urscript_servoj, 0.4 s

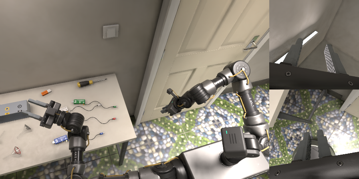R joints 115 2 -95 116 -64 -2 -13, 434 77 112, 26 34 -91, 66 -75 -9, 14. L joints 36 77 -32 104 69 -61 16, 493 752 360, 45 83 33, -87 49 -4, 46. Torso joints 573. Camera -25 539 1192, 49 -26 -83, -31 -95 11
servoj([2.0127, 0.0335, -1.6594, 2.0259, -1.1124, -0.0339, -0.2209]) # right
rq_move(221) # right
servoj([0.6347, 1.3440, -0.5567, 1.8067, 1.2046, -1.0650, 0.2873]) # left
rq_move(149) # left
set_torso([0.573])

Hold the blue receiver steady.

servoj([1.9614, 0.0053, -1.6253, 2.0959, -1.1151, -0.2143, 0.5315]) # right
servoj([0.9176, 1.0804, -0.5736, 1.5727, 1.3427, -1.1257, -0.0141]) # left
